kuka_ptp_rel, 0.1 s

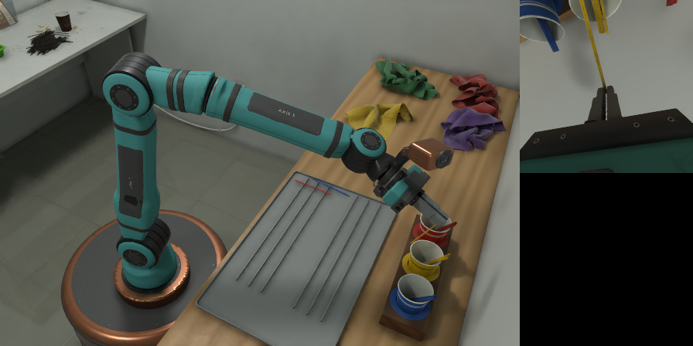R joints -40 4 102 -74 27 83, 745 444 241, 91 20 -36, -21 98 0, 5. Camera 1030 -277 977, -59 46 -67, 61 79 0

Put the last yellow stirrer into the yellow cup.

PTP_REL {A1 -0.08, A2 0.57, A3 1.35, A4 -3.94, A5 -0.06, A6 4.42}
GRIP(6.7)
